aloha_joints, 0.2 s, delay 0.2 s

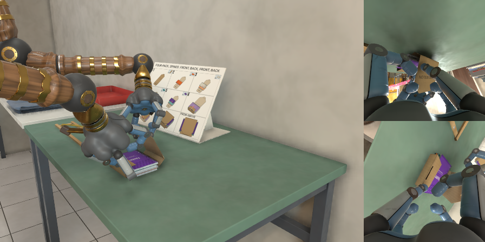R joints 59 44 -120 93 52 -37 20, 562 -15 846, 21 56 -80, 84 32 44, 14, tips 0 1 178, 34 0 132, 0 34 132, -34 0 132. L joints -23 9 35 82 32 -92 -153, 613 132 859, 8 -59 -80, 80 52 -31, 13, tips 0 -1 178, 34 0 132, 0 -34 132, -34 0 132. Torso joints 590. Base. Camera 705 -793 1184, 2 96 -27, 100 -3 -1
[-0.402, 0.154, 0.606, 1.437, 0.553, -1.606, -2.663, 0.07, 0.000, -0.001, 0.178, 0.034, 0.000, 0.132, 0.000, -0.034, 0.132, -0.034, 0.000, 0.132, 1.030, 0.761, -2.093, 1.627, 0.906, -0.651, 0.357, 0.07, 0.000, 0.001, 0.178, 0.034, 0.000, 0.132, 0.000, 0.034, 0.132, -0.034, 0.000, 0.132, 0.590, 0.000, 0.000, 0.000]

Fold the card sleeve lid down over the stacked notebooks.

[-0.399, 0.156, 0.606, 1.431, 0.552, -1.605, -2.667, 0.07, 0.000, -0.001, 0.178, 0.034, 0.000, 0.132, 0.000, -0.034, 0.133, -0.034, 0.000, 0.133, 1.023, 0.758, -2.091, 1.615, 0.908, -0.653, 0.355, 0.15, 0.000, -0.015, 0.185, 0.035, 0.000, 0.133, 0.000, 0.035, 0.132, -0.034, 0.000, 0.132, 0.590, 0.000, 0.000, 0.000]
